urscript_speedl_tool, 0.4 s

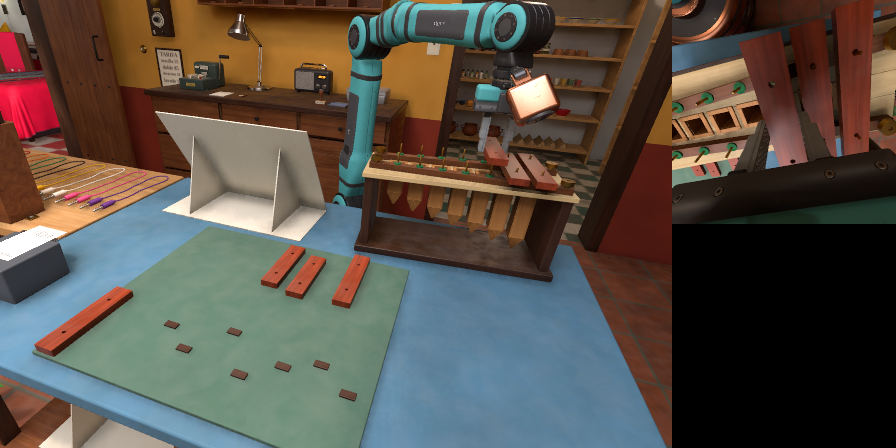R 344 204 768, 0 100 0, 97 0 -24, 35. Base. Camera 1248, 2 47 88, 100 -4 0

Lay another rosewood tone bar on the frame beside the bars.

speedl(in_tool([-0.002, -0.001, 0.003, 0.00, 0.00, 0.00]), a=5)
rq_move(184)
set_base([0.000, 0.000, 0.000])
